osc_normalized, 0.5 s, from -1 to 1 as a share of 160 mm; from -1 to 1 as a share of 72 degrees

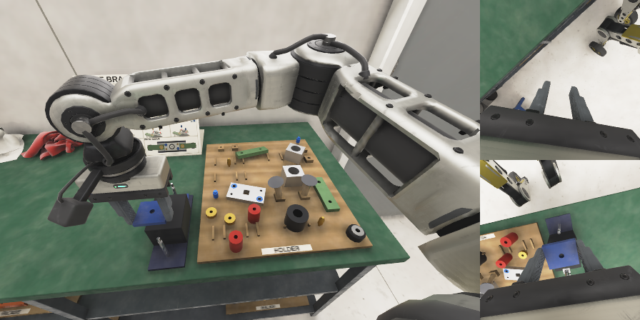R 362 61 957, 0 0 -100, 24 97 0, 58. L 291 435 978, 0 0 -100, -92 -40 0, 36. Base. Head -20 40. Camera 120 -29 1256, 72 -26 -65, -34 -94 0

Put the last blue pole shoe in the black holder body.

[0.000, 0.003, -0.201, -0.003, 0.003, 0.003, 0.14, 0.000, 0.000, 0.000, 0.000, 0.000, 0.000, 0.35, 0.000, 0.000, 0.000, 0.000, 0.000]
